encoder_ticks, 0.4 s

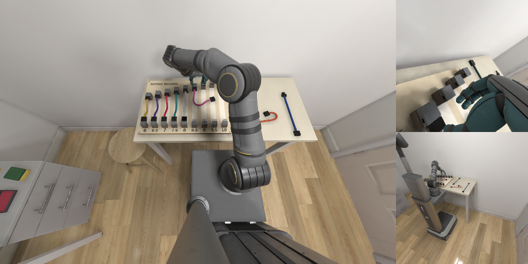R joints -11 43 32 76 -56 87 123, 521 159 880, -1 -1 -100, 33 -94 1, 36, tips 12 15 104, 18 64 105, 4 64 105. Torso joints 467. Base. Head 0 66. Camera 0 159 1415, 41 0 -91, 0 -100 0
1928,2542,2417,2910,1405,3034,3449,36,12,15,104,18,64,105,4,64,105,467,0,0,2048,2047,2797

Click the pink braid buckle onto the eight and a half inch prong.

2082,2348,2468,3207,1367,2796,3315,36,12,15,104,18,64,105,3,64,105,467,0,0,2048,2047,2797
